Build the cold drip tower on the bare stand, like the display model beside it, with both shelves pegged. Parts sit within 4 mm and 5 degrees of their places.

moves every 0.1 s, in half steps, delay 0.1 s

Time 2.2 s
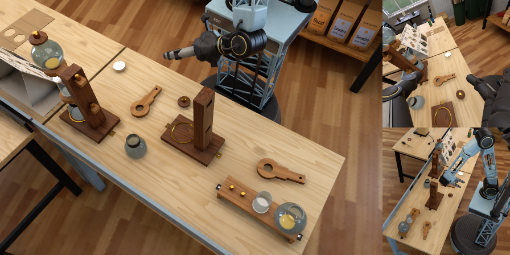C558 R494692451436559550575532558103t500432676i530625657m500558678r470625657e539553478

R566544518466560481500t500509500m500495500
R569540507468562483500t500509500m500495500
R572536497470562483500t500509500
R571532487472564483500t500509500
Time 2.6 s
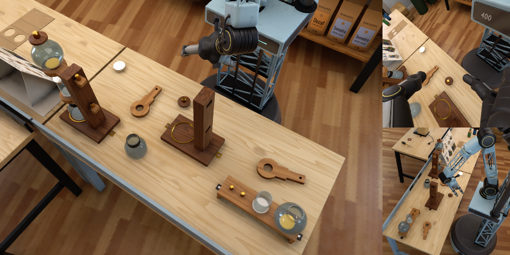C558 R509701455468577556594531512084t500442676i530625657m500549678r470625657e538553481

R570526477472564485500t500501500i500499501m500494500r500499501
R569522469474566484500t500511499i500495504m500478497r500495504
R566518459474566484500t500502500i500500499m500501500r500500499
R561512450476566484500t500503500i500501499m500502500r500501499
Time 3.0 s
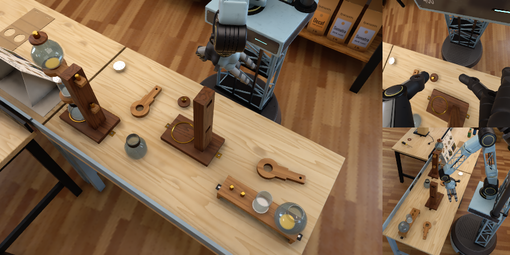C558 R525707449500588547591520463063t500450676i530622659m500536677r470622659e536552483

R557506442478566484500m500511501
R550502437478566484500
R541496430480566484500
R535490424480566484500
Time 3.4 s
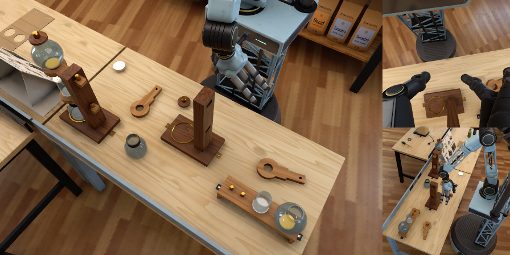C558 R537709436527593527564504423073t500450676i530624657m500546678r470624657e534552485

R526488417482566484500
R518484414482566482500
R506480413482566482500
R494476412482568482500
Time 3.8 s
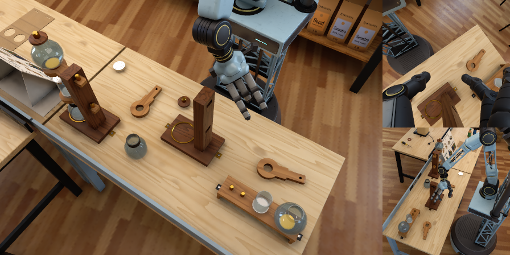C558 R542706418543590499521489403073t500450676i530624657m500547678r470624657e532552486

R483472411484568481500
R473472412484566481500
R462470415484566479500
R450468420484566479500
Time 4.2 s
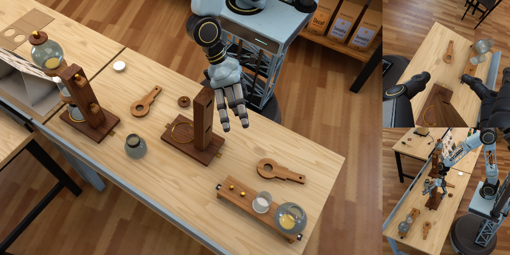C558 R539700399546583469472480406073t500450676i530624657m500547678r470624657e530552488

R439468426486566479500
R431468430486566479500
R422470439486566481500
R413472448486564481500
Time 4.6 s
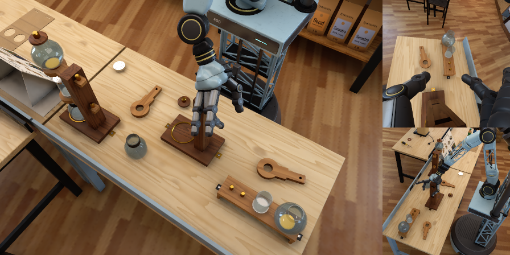C558 R525694383536573441429481432073t500450676i530624657m500547678r470624657e527552489

R406474461486562483500
R399480472489558485500
R396486484489552487500
R395492494489546489500
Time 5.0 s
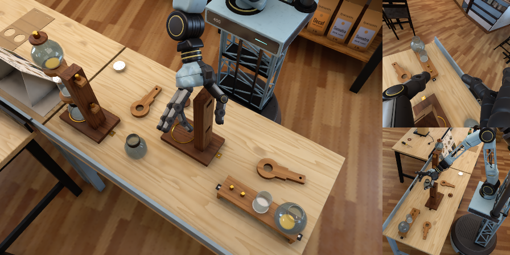C558 R505689374515564425405487470073t500450676i530624657m500547678r470624657e525552490

R392498504489542493500
R393506514490536497500
R396516524492532499500
R398526530494528501500
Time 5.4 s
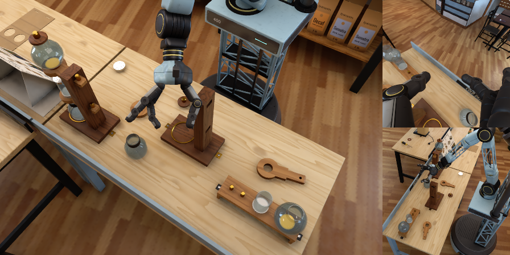C558 R482689375496559419400492498073t500450676i530624657m500547678r470624657e521554488

R405536535496524500500
R410548541496520500500
R418560544498518500500
R426568545502518500500
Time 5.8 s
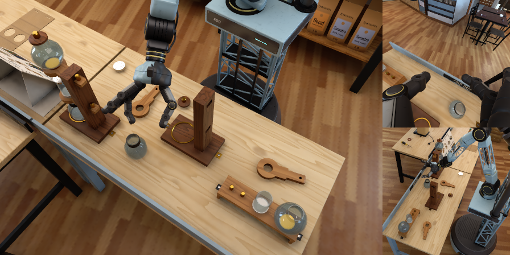C558 R462698383483556419401492515073t500450676i530624657m500547678r470624657e513558484

R438576544504516498500
R446582545506514495500
R454590545505512493500
R464592544505510493500e435552468
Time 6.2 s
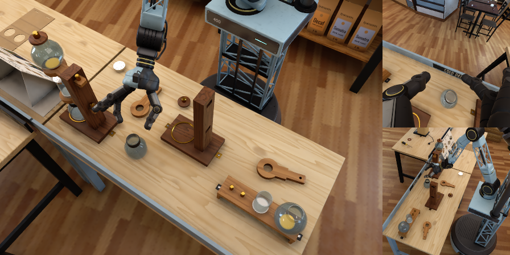C558 R449714393477559423403494525073t500450676i530624657m500547678r470624657e501565477

R474590539506510495500e437552470
R479582534506508495500e445552471
R486572525504506496500
R490564521504504498500
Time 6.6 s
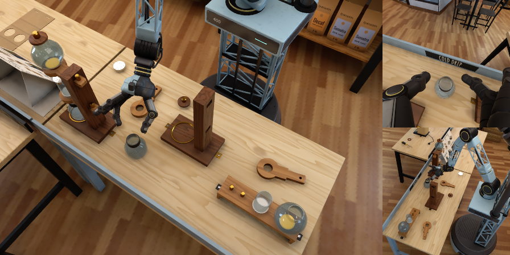C558 R443732400475563426405497531073t500450676i530624657m500547678r470624657e487576470

R493544515502504500500
R497520506
hold
hold
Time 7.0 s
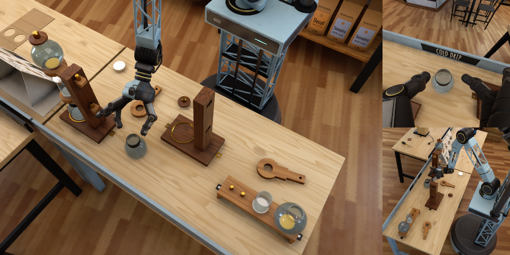C558 R442740403473564428405498533073t500450676i530624657m500547678r470624657e482583466

hold
R501518490t500502500m500498500
R498538478500500498500t500505500m500495500
R497552474
R498554478t500503500m500496500
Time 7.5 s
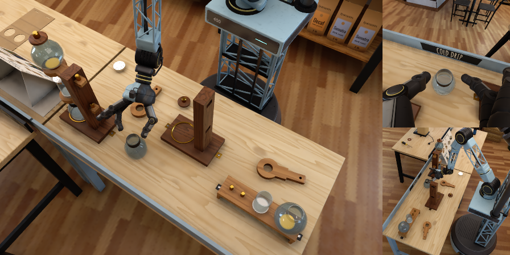C558 R442744401474564428405498533070t500452676i530624657m500545678r470624657e480586463

R499546490t500511498i500495504m500483497r500495504e476542476
R499536494t500501500i500501500m500499500r500501500
R500520500t500500501
Rt500497500
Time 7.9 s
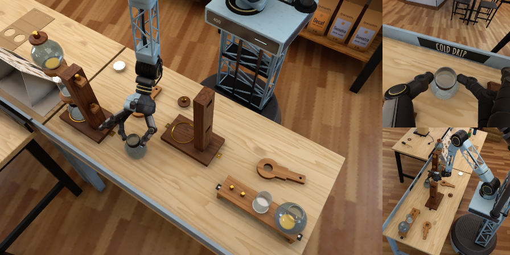C558 R441754398474564428405498533052t500459675i530622659m500534677r470622659e476595458

Rt500499500
hold
Rt500502500m500498500
Rt500505500m500495500
hold
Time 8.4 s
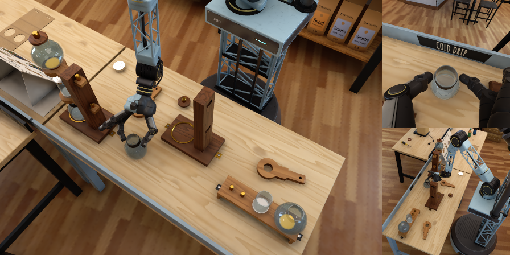C558 R442755398474564428405498533061t500457676i530624657m500541678r470624657e475596457

Rt500505500m500495500
Rt500505500m500495500
Rt500505500m500495500
Rt500505500m500495500
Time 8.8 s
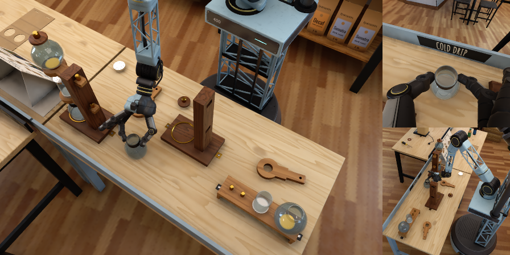C558 R442755398474564428405498533049t500462676i530624657m500535678r470624657e475596457

Rt500501500m500499500
Rt500506498i500497503m500490497r500497503
Rt500512497i500493506m500481495r500493506
Rt500516495i500493506m500476492r500493506
Rt500515496i500492506m500477493r500492506
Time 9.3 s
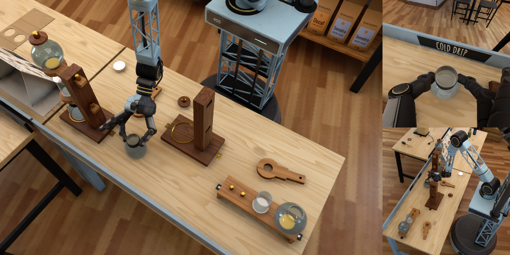C558 R441755398474564428406498533044t500465676i530622660m500532678r470622660e475596457

Rt500516496i500492506m500477493r500492506
Ri500492506r500492506
Rt500516496i500492505r500492505
R502496502i500492505r500492505
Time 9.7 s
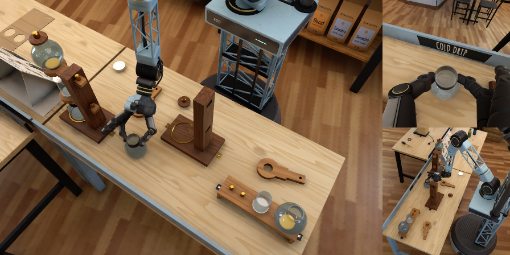C558 R441755398474564428406498533043t500465676i530612667m500531677r470612667e475596457

R506480503i500492505r500492505
R515462507500498500500i500492504r500492504
R542456516500486500500
R567460528500472500500
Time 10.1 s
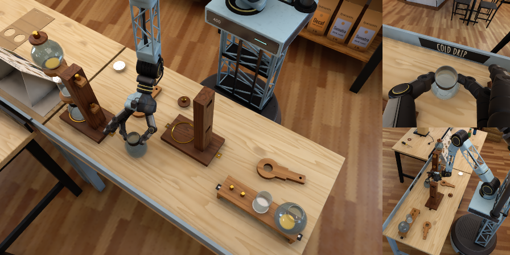C558 R443751398474564428405498532043t500465676i530602673m500531677r470602673e477592459

R580468536500462500500i500495502r500495502e502464546
R586472538500456500500e497470549
R588476536500452498500
R590478536500450498500
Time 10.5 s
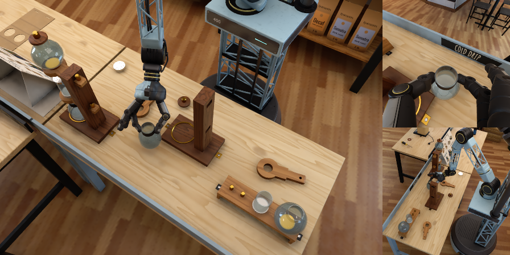C558 R459743405492564424400497509043t500465676i530596676m500531677r470596676e479585467

R590482538500452498500
R586488536500454498500
R577500531502462498500
R563512524502470498500
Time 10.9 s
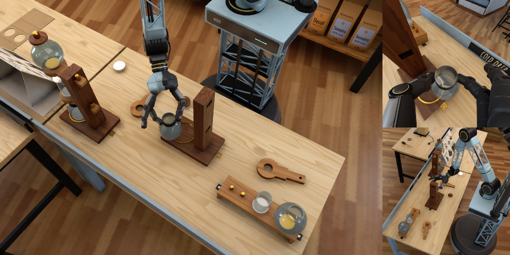C558 R478740412518564425403498475043t500465676i530595676m500531677r470595676e480581472

R542524516500482498500
R521530508
R506522503500498500500
hold
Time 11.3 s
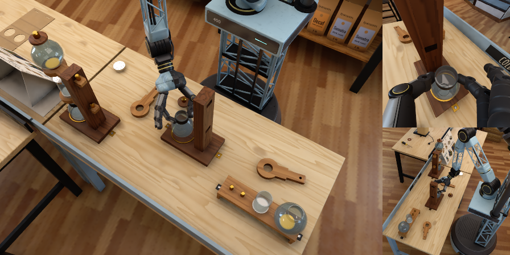C558 R488744416528564428407499462043t500465676i530595676m500531677r470595676e477584470

hold
hold
hold
R502502498
R502504496
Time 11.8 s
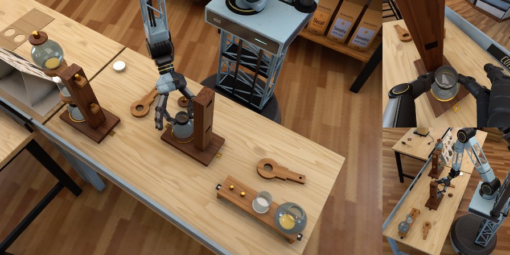C558 R488745416528564429408498462043t500465676i530595676m500531677r470595676e477585470

R502508496
R500510496
R500510498
R500508498
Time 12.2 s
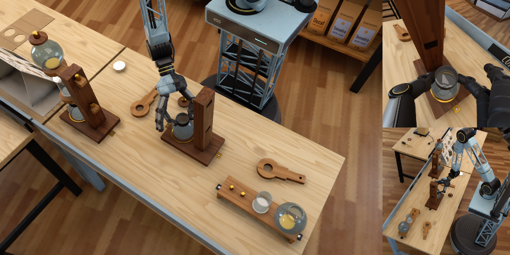C558 R488746415528564429408498462043t500465676i530595676m500531677r470595676e476587469

R500508500
R500510500
R500512502
R502512502
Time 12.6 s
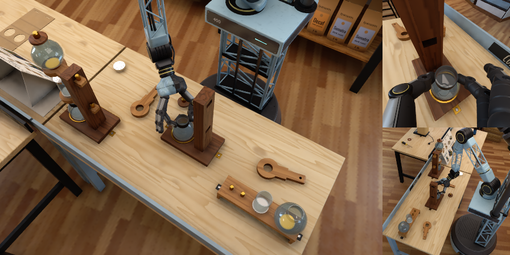C558 R488749415528564429408498462043t500465676i530595676m500531677r470595676e475589468

R500498500
hold
hold
hold
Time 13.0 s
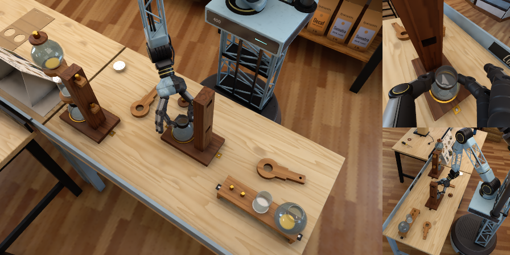C558 R488749415528564429408498462043t500465676i530595676m500531677r470595676e474589467

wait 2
Rt500515496m500479495
Rt500504502m500493500r500499501
Rt500480507i500498501m500515506r500498501
Rt500455505i500497502m500539505r500497502
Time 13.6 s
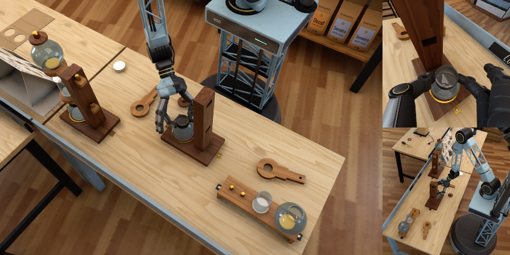C558 R488749415528564429408498462044t500465676i530595676m500532678r470595676e474589467

Rt500450499i500496502m500547501r500497501
Rt500463494m500536496
Rt500480494m500521494
Rt500489496m500513496
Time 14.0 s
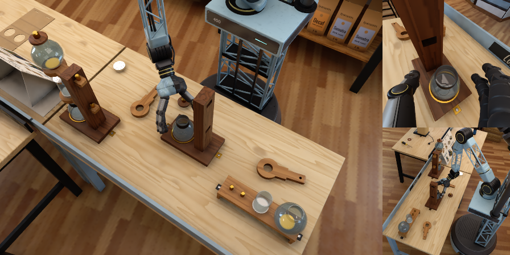C558 R488749415528564429408498462135t500419680i530591678m500577682r470591678e474589467

hold
R500496504t500498498i500498500m500500499r500497500
R495482513t500504499i500494500m500493500r500494500
R486468523502502500500t500507500i500492500m500490500r500491500
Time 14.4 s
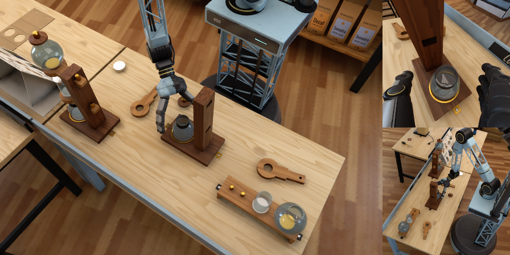C558 R488749415528564429408498462152t500409676i530590678m500589678r470590678e475589468

R467466537510514503500t500509500i500491500m500490500r500491500
R450478547521526506500t500510500i500490500m500490500r500490500
R440498548529534507500t500509500i500490500m500490500r500490500
R436514544535538507500t500507500i500490500m500490500r500490500
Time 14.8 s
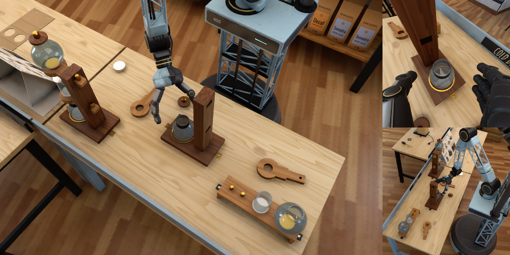C558 R482743422520570431404499471133t500419676i530578679m500575679r470577678e481580474

R437524538537538505500t500506500i500491500m500496500r500495500
R441528534539540504500t500507499i500497499m500497499r500495500
R443530532538540502500i500501500m500501500r500500499
R445530529536540499500t500501500i500499500m500497500r500496500
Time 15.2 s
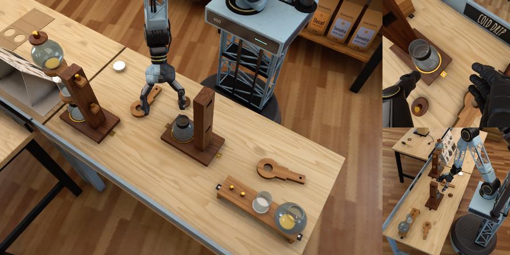C558 R468748431501585448400500497116t500428677i530567678m500567678r470569678e488575473

R450526527532534497500t500498500i500498500m500499500r500498500
R454524523528530495500t500501500
R462520518524526496500t500503500m500499500r500498500
R471514513518518496500t500510500i500496500m500495500r500495500e467510529
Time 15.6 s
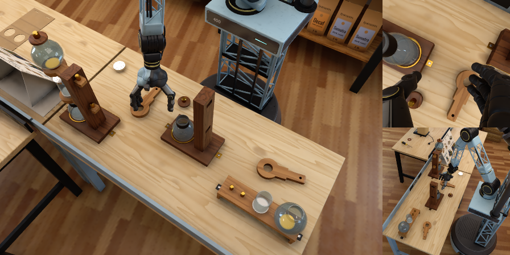C558 R458754437494595469403501522113t500429676i530566678m500566678r470566678e487576472

R481508510510510497500t500501500i500499500m500500499r500499500e479508516
R486506505508508499500t500500499m500501500r500501500e490506503
R486508505506508499500t500498500e506506477
R486508505506508497500e527508445
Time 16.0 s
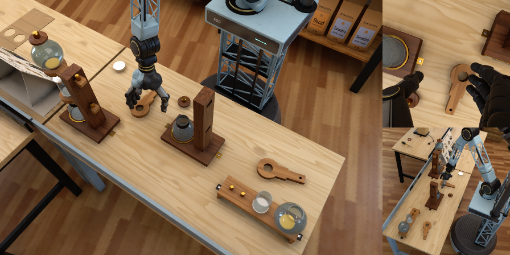C558 R453756440493598479405500532108t500433676i530565678m500564678r470564678e482578476

R488506505506508497500r500501500e541508428
R486504505508508499500e540510434
R486506505508508499500
R487508507508508497500
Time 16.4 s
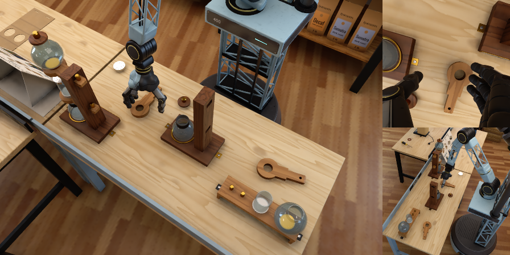C558 R450758441494598484407501538110t500432676i530565678m500565678r470565678e488579464

R481510508510512497500e521520450
R469516515514518495500e518534436
R460522520517520492500e515546428
R462520520515518490500e512548435
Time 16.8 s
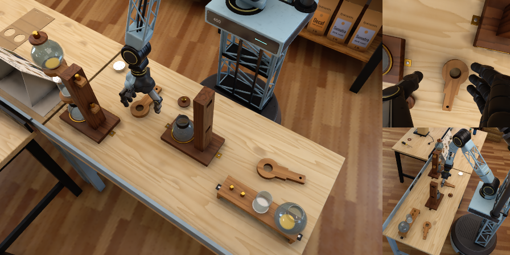C558 R446760443496600491411500546110t500432676i530565678m500565678r470565678e493584453

R471514517511514493500e509540449
R485508510506508497500e505522471
Re503508490
hold
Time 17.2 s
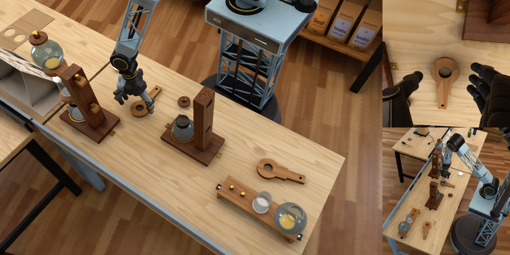C558 R440763447501600500416501555110t500432676i530565678m500565678r470565678e494592443

hold
hold
Rt500501500m500499500r500499500
R502502500t500505500i500496500m500496500r500495500
R504506500i500495500m500495500
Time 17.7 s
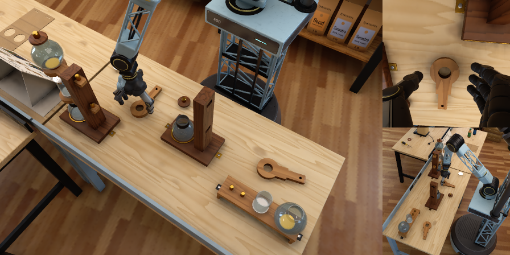C558 R440763447500600500416500555110t500432676i530565678m500565678r470565678e494592443

R504510502500502500500m500495500r500496500
R504512502t500503500
R502512502t500501500m500499500r500498500
R502510500t500498500r500499500
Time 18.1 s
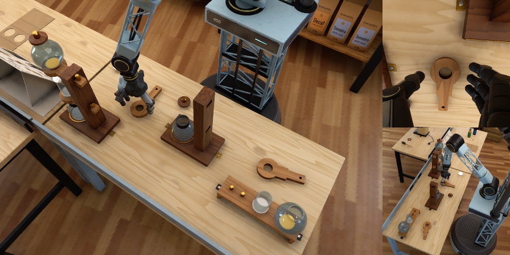C558 R441765447500600500417500556100t500437676i530561678m500560678r470560678e493593443

R502510500502502500500t500501500i500499500
R502512500t500505500i500497500m500497500r500497500
R502512500t500502500i500499500m500499500r500500501
R500510502m500501500r500501500
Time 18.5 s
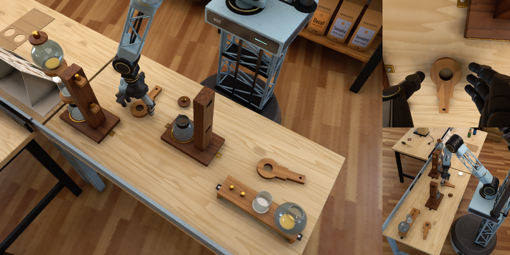C558 R441767447500600501417500556098t500438676i530559678m500559678r470559678e493595441

R500510502m500501500r500501500
R500510500
R500510500
R500510500
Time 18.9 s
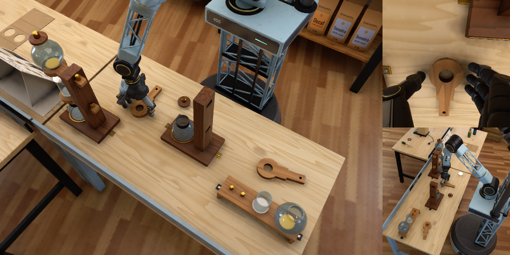C558 R441770447500600501417500556098t500438676i530559678m500559678r470559678e491596441

R500512500
R500512500
R500500500i500501500
hold
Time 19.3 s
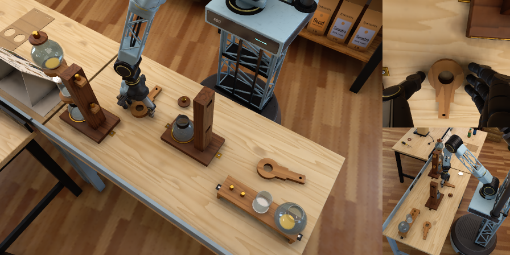C558 R441771447500600501417500556098t500438676i530559678m500559678r470559678e490597441

hold
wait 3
Rt500502500i500499500m500498500r500498500
Rt500505500i500495500m500495500r500495500
hold
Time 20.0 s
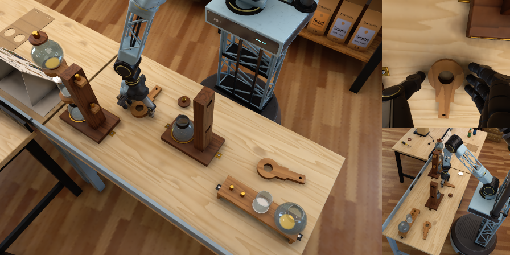C558 R441771447500600501417500556097t500438676i530559678m500559678r470559678e490597441

Ri500495500m500495500r500495500
Rt500503500i500495500m500495500r500495500
Ri500495500m500495500r500495500
Rt500503500i500495500m500495500r500495500
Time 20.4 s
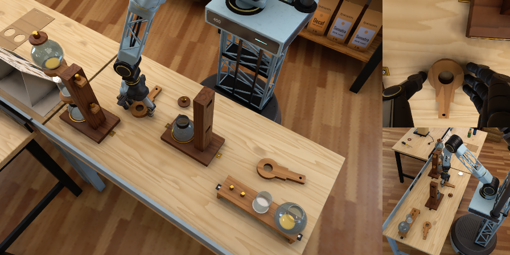C558 R441771447500600501417500556087t500442676i530554678m500553678r470553678e490597441

Rt500504500i500495500m500495500r500495500
Rt500505500i500495500m500495500r500495500
Ri500495500m500499500r500495500
Rt500499500i500495500r500495500
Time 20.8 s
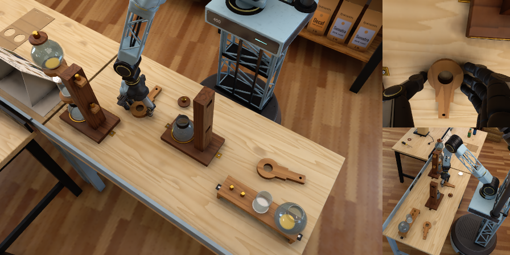C558 R441771447500600501417500556081t500445676i530548678m500549678r470548678e490597441

Rt500499500i500495500r500495500
Ri500495500r500495500
Ri500495500r500495500
Ri500495500r500495500
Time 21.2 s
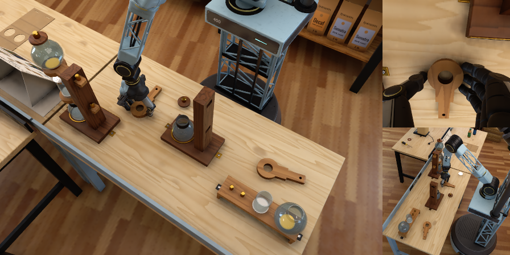C558 R441771447500600501417500556082t500444676i530543678m500550678r470543678e490597441

Ri500495500r500495500
Ri500501500r500495500
Ri500501500r500495500
Rr500495500
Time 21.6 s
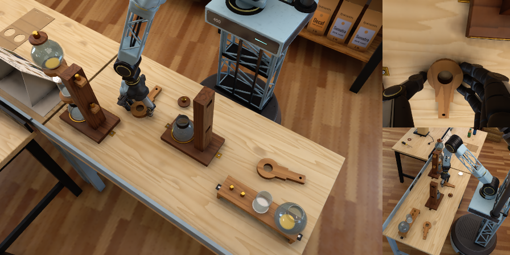C558 R441771447500600501417500556082t500444676i530541678m500549678r470537678e490597441

Rt500503500i500498500m500498500r500499500
Rt500511499i500494499m500494500r500495499
Rt500519498i500490498m500491499r500492498
Rt500521498i500490498m500490499r500490498
Rt500521498i500488499m500488499r500488498
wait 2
R504478498498502500500i500488498m500488499
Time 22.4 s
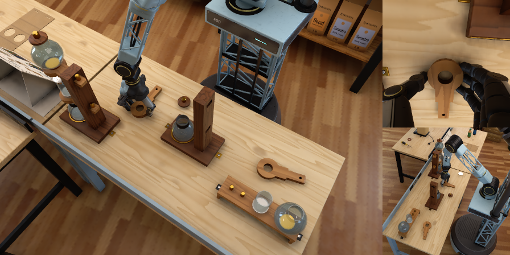C558 R441771447500600501417500556078t500447676i530539678m500548678r470535678e490597441

R506456495498506500500
R511440491500524500500
R519440486500542498500
R524442480500552498500
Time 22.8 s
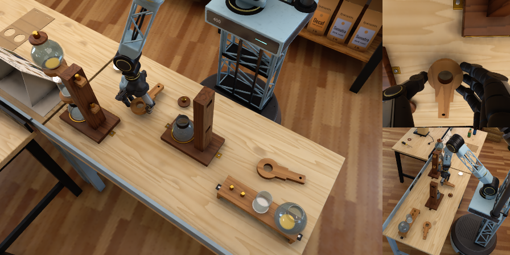C558 R443762446500600500425500566078t500447676i530539678m500548678r470535678e496592442

R525446484500554500500
R524450482502554500500
R526452481500554498500
R526456479500554498500
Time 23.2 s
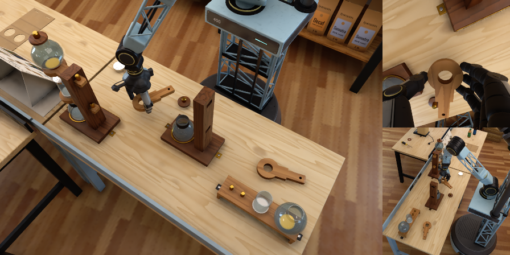C558 R448751442500600500456500590078t500447676i530539678m500548678r470535678e511586438

R526458481500554500500
R530460479500554500500e572494479
R534462477500556498500e573496481
R534464477500556498500
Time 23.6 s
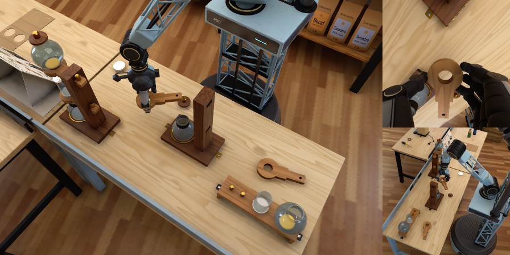C558 R454742438500600499495501600078t500447676i530539678m500548678r470535678e526583435

R536466474500554500500
R539470472500554500500
R545476470500552498500
R543488470500546498500
